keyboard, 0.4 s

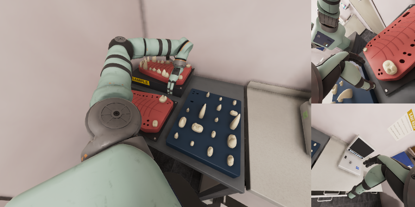R 435 -22 -19, 0 100 0, 85 0 52, 81, tips 13 -10 103, 18 89 104, 3 90 105. L 70 366 464, 0 100 1, 40 -1 92, 60, tips 13 -3 105, 20 -75 105, 5 -76 105. Base. Head 58 44. Camera 468, -4 71 70, 100 5 0

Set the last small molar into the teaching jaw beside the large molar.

L> d62 r2 s21 q17 x1
